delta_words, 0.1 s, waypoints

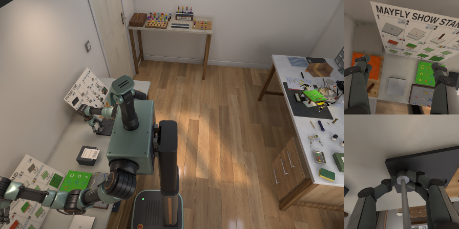R -580 1342 1018, 29 95 -4, 25 -4 97, 17, tips 0 -17 144, 12 18 146, -12 17 146. L -782 1060 337, -29 96 0, 1 0 100, 126, tips 0 75 145, 12 -74 147, -12 -74 147. Base. Camera 1384, 0 75 66, 100 0 0

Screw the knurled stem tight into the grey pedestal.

R left 2 away 3 cw 39 close 15t500527486i500478491m500478490 L away 1 tipright 1 B500500501
